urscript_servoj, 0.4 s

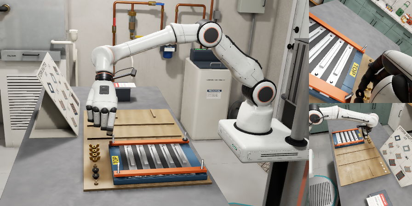R joints -1 41 68 15 84 -121, 715 150 83, 0 0 -100, 9 100 0, 7, tips 24 44 154, 26 82 156, 9 64 90, -14 61 81, -31 59 73. Torso joints 475. Base. Camera 796 1361 645, -19 -92 -34, -98 18 5
servoj([-0.0232, 0.7237, 1.1846, 0.2589, 1.4678, -2.1157])
rq_move(242)
set_thumb([0.024, 0.044, 0.154])
set_index([0.026, 0.082, 0.156])
set_middle([0.009, 0.064, 0.090])
set_ring([-0.014, 0.061, 0.081])
set_little([-0.031, 0.059, 0.073])
set_torso([0.475])
set_base([0.000, 0.000, 0.0000])

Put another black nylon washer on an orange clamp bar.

servoj([-0.0222, 0.6977, 1.2380, 0.2749, 1.4418, -2.1253])
rq_move(255)
set_thumb([0.025, 0.049, 0.152])
set_index([0.027, 0.078, 0.155])
set_middle([0.009, 0.063, 0.090])
set_ring([-0.014, 0.060, 0.081])
set_little([-0.030, 0.058, 0.074])
set_base([0.000, 0.000, 0.0001])
